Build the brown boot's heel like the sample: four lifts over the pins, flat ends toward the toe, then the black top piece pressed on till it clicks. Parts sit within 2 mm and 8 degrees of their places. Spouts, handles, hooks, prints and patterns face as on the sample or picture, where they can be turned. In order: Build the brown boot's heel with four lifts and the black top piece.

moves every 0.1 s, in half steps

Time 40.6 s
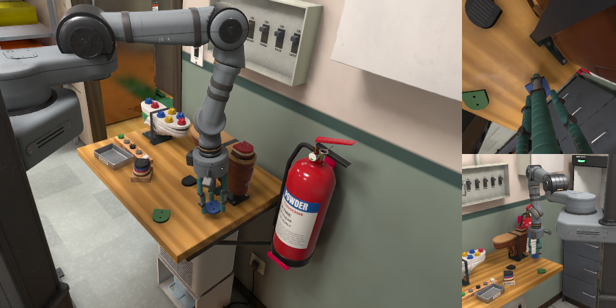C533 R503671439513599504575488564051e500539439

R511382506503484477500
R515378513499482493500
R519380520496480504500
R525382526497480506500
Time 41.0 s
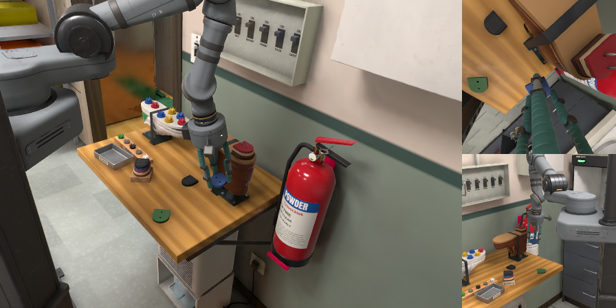C533 R505645441522597506565481573051e492514439

R532390533499480499500
R541410541499482499500
R549432552495482513500
R554454557491486525500
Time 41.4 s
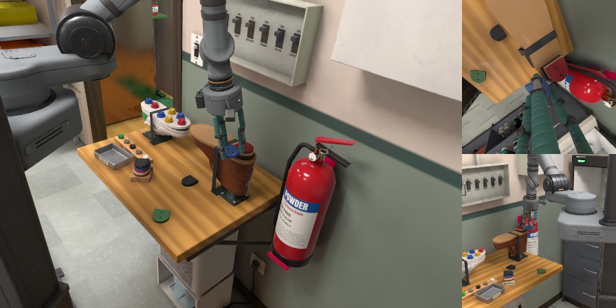C533 R513626449517598507555485582051e481498438

R554472559488488531500
R543488548491492525500
R529496531
R515498516500500503500
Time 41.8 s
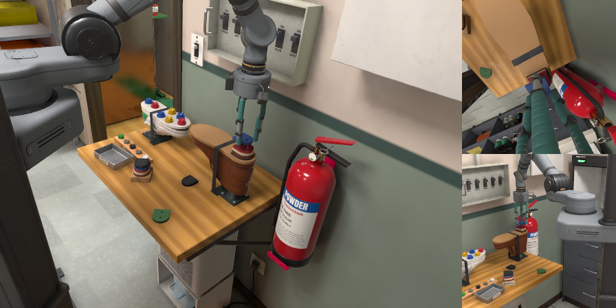C533 R523622459500600499551501586051e486505442

hold
R500500503501500499500
hold
hold
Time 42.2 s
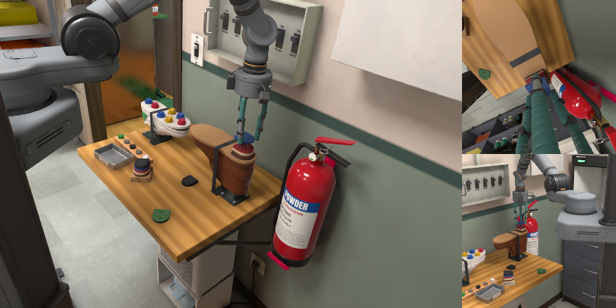C533 R524622460500600500552500586051e486506443

hold
R499508499
R500516500
R500520500
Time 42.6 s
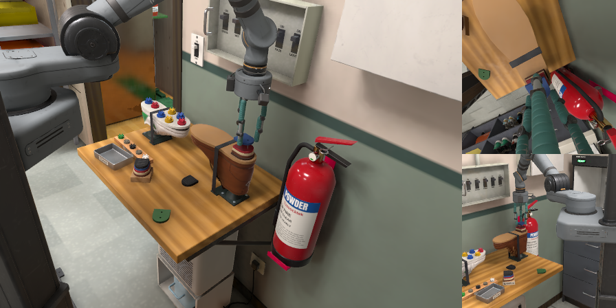C533 R524623459500600500552500586051e487507443

R501518501
R500520500
R499520499
R499512499
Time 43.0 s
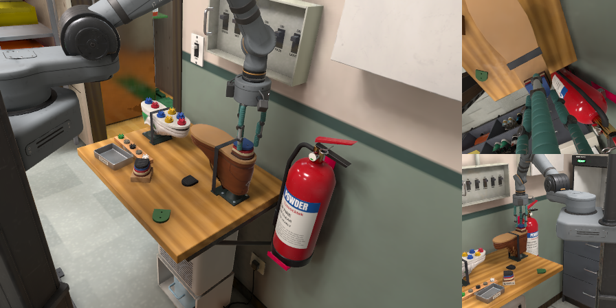C533 R524627460501600500551499586051e488509444

hold
hold
R499500499499500501511
hold
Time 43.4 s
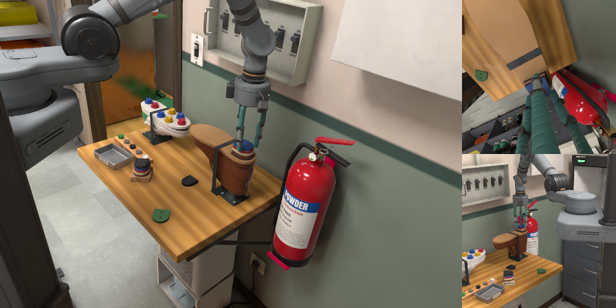C533 R524628460500600500551500586052e488510444

hold
hold
hold
hold
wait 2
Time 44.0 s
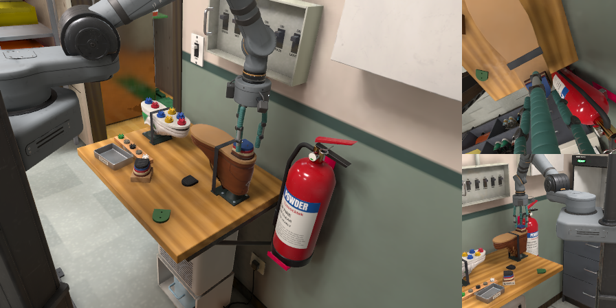C533 R524628459500600500551500586062e488510444

R500484500
R497466503503502497500
R484446504507506487500
R466438505512514478500
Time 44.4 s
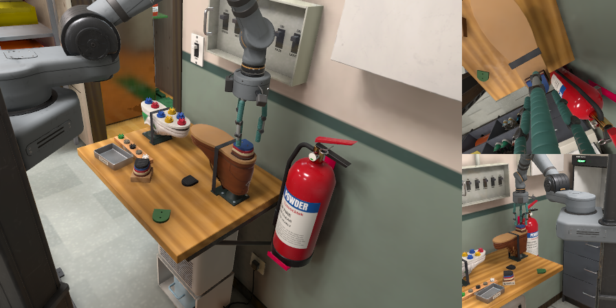C533 R523621460504600502553496585062e484503442

R435450510518530472500
R405474516522544474500
R385502515513552493500
R379528515504556516500
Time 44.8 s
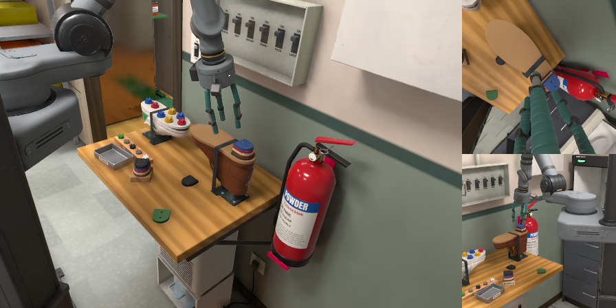C533 R504615463522597511573476564062e465490444

R388558512498558527500
R404576509496556525500
R433572505502544514500e526544545
R457556504510532502500e536536529
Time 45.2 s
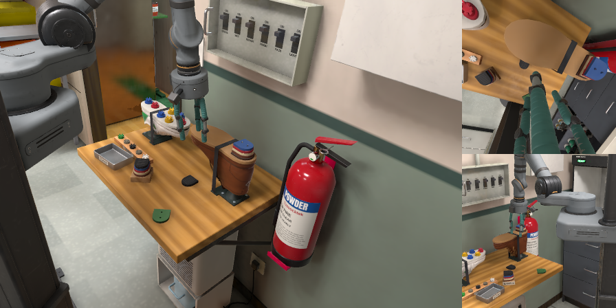C533 R483628466510599506595488531062e463498455

R472548502513526496500e533538524
R472550505516526493500
R469562508520530489500e518576513
R467578509527538485500e510606499
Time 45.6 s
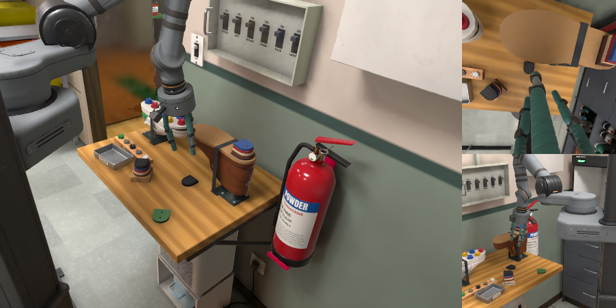C533 R477640467517597515598481508062e469510460

R471592513529544489500e507628496
R478602515527546497500e503634497
R492600518520534503500
R504586518510522505500
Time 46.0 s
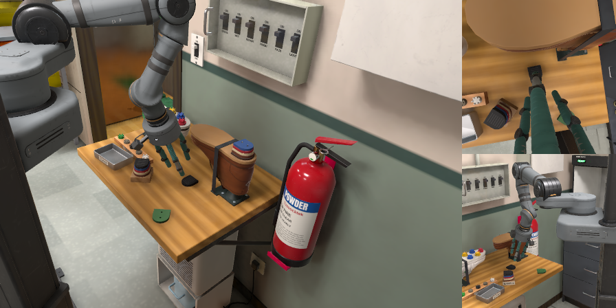C533 R472661471527593526594480474062e470537460

R508556514503510503500
R504532507501504501500
R503514503
R501508501
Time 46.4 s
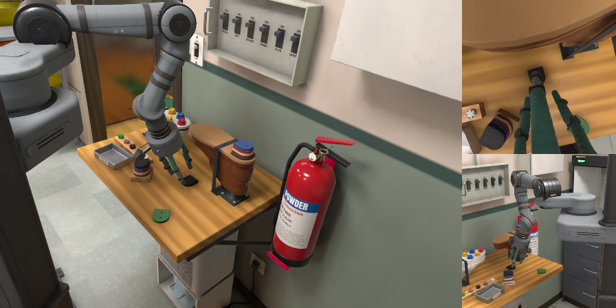C533 R473670473527593526593482469062e470546462

hold
hold
hold
hold
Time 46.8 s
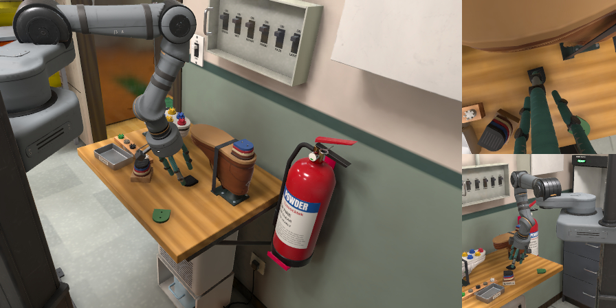C533 R474670473527593526593482469062e470546462

R512504510503500497461
R528508523506500492500
R541512538515500483500
R550514549522500477500
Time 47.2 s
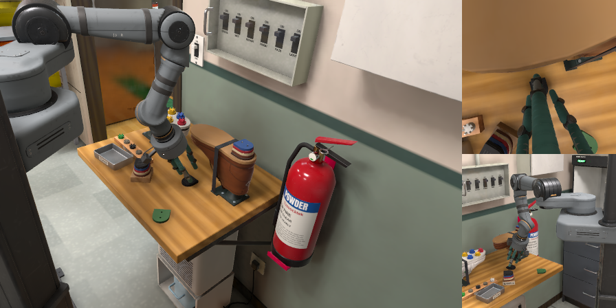C533 R480673479535588533591476467045e469550462

R545512545520500478500
R533510535517500484500
R521514522512500489500
R511520512507500493500
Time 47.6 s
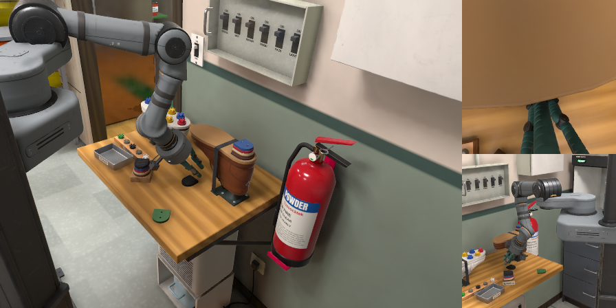C533 R487676486544579542589470465023e467559461

R504520504
R500518500
R496512496497500503500
R489506488494500505500
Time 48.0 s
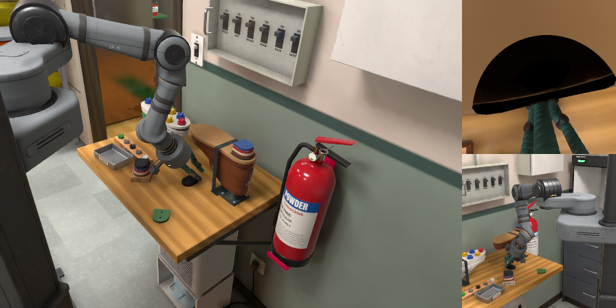C533 R487679486544580542589470465023e467563461

R481500480488500511500
R471502469483500516500
R467504465482500519500
R464504462481500521500
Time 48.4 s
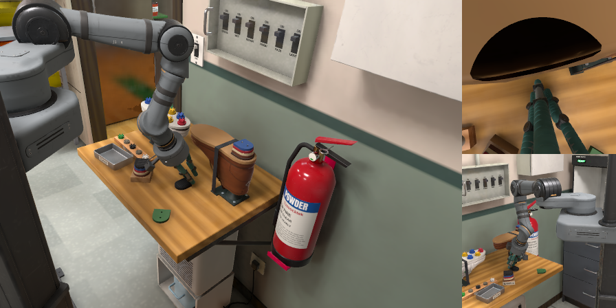C533 R481679479534589532592477468023e469558462

R467502465482500519500
R472502474487500515500
R484502483490500510500
R490498490493500507500
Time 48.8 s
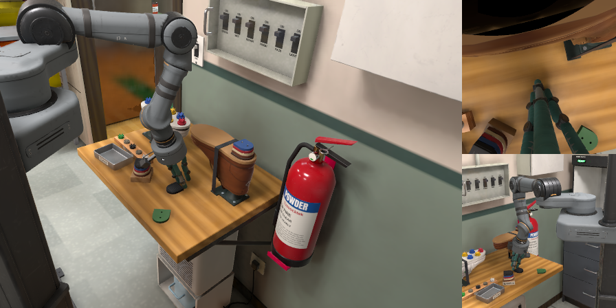C533 R475679474524594523594483470023e470553464

R496484496494500505500
R497470497494500505500
R497468494493500507500
R499474493494500505500
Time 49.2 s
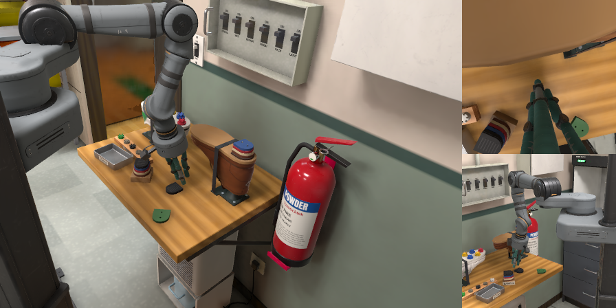C533 R475674473520596519595486471023e470546465

R500484494
R499492496
hold
hold
hold
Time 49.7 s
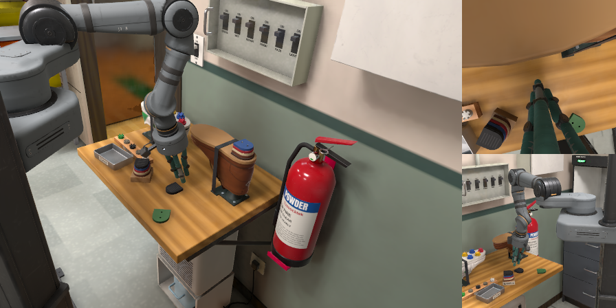C533 R475672472520596518595486471023e471543465

R496502496497504503540
R489506491494508505540
R485508487490514507540
R479510481487522510538
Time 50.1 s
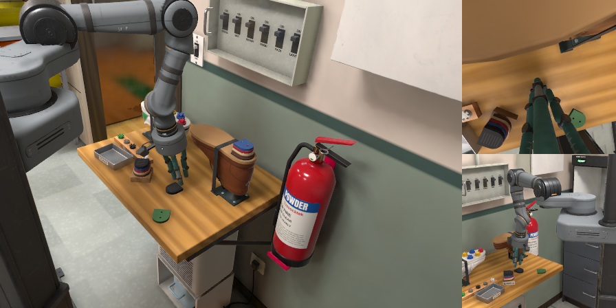C533 R473673470517598513593488466035e470543467

R478510482488524514500
R481512485491520520500
R486516488491516522500
R490520493490514521500
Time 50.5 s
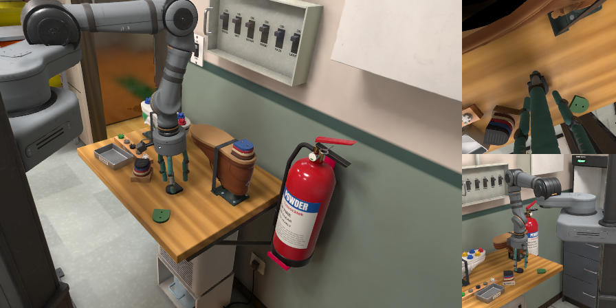C533 R469676467505600503588497452065e470544469

R494520497493508513500
R497518500
R499514499
R499512499
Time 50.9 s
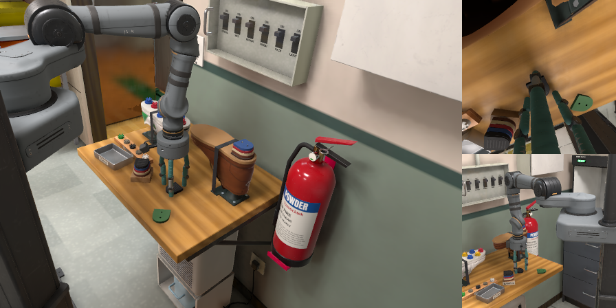C533 R468680466500600500586500449065e471547470

hold
R501502501
hold
hold
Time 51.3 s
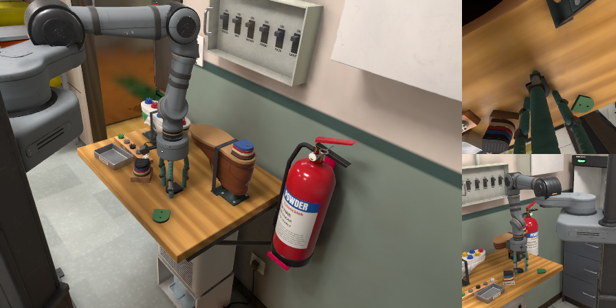C533 R468681466500600500586500449065e471548470

R500500500500500500460
R503500500500500500460
R503500500500500500460
R501500501500500500460
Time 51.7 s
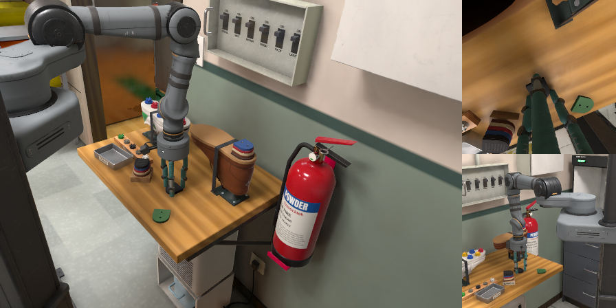C533 R468681466500600500586500449050e472548470

R500500500500500500460
R500500500500500500490
R499500499500500500490
R500500500500500500490
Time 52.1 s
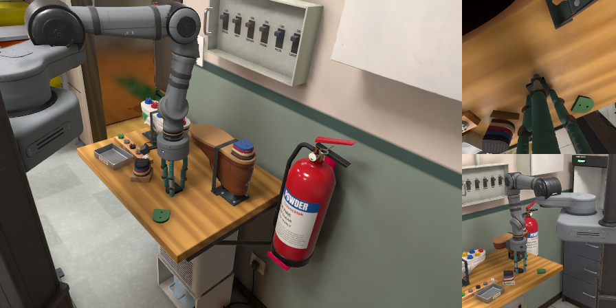C533 R468681466500600500586500449048e472548470

R500498500
R499484499501500499500
R495464494502498496500
R496432490506488489500
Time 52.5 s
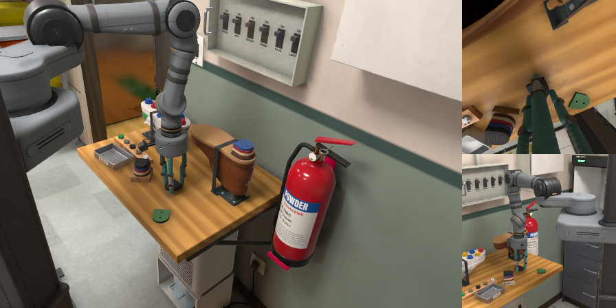C533 R468675466503600501587498451048e471544469

R499404487506476486500
R506384483500456497500
R517376484491438511500
R537380484490428512500
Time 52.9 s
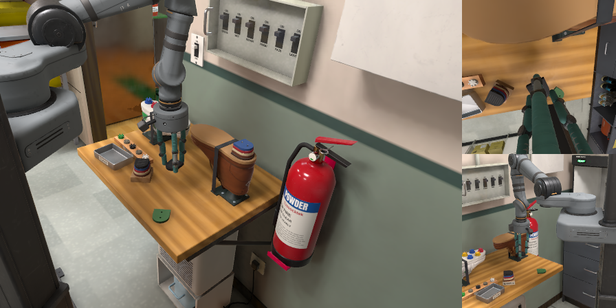C533 R470650463502600502599498485048e469521464

R556386486493426507500
R568394488499428499500
R579402491503428492500
R598418493503428480500
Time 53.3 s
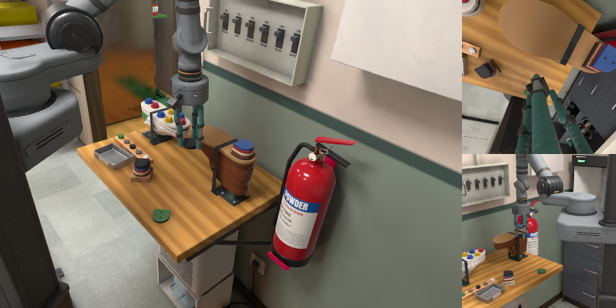C533 R485628460505600503592494538048e467499453

R616434495505428473500
R624456501499428484500e535484456
R624476503493430501500e562514469
R612496505490446515500
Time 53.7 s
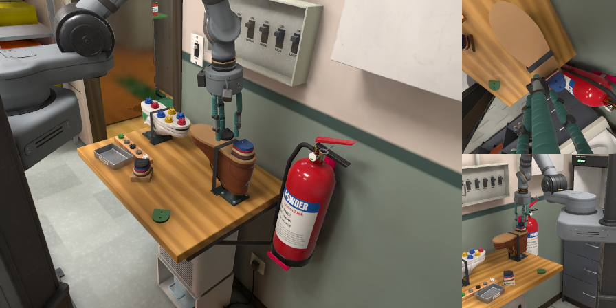C533 R511619459509600505561491579048e474495443

R590508505488464519500
R562510505493482513500
R537506504498494504500
R516502502
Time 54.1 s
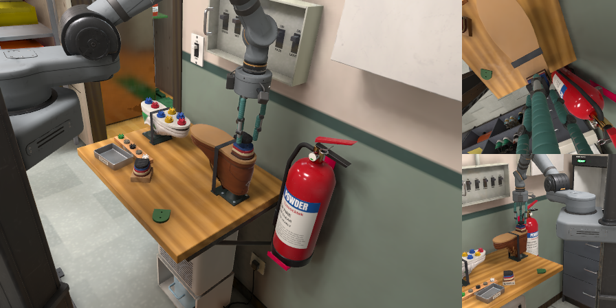C533 R523621460499600500552500586048e486505443

R506500500
hold
hold
R501508501
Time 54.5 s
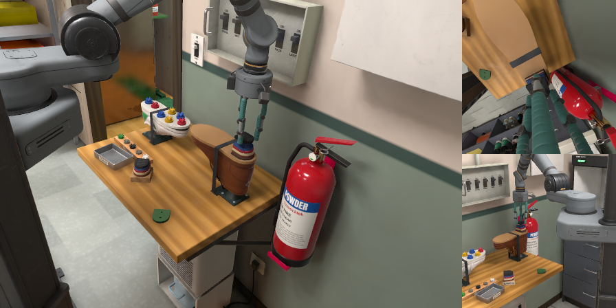C533 R524622460500600500552500586049e486506443

R499514501500498500500
R499516501
R501514501
R501510501
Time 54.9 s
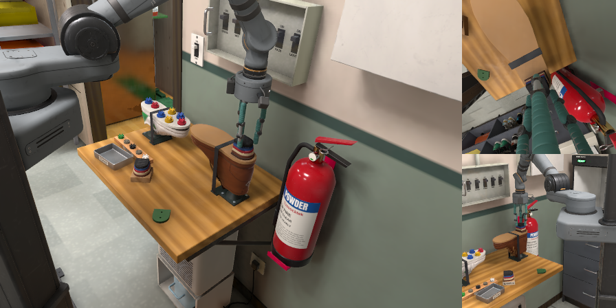C533 R524625460500600500551500586049e487508443

hold
hold
hold
R500500500500500500510
R500500500500500500509
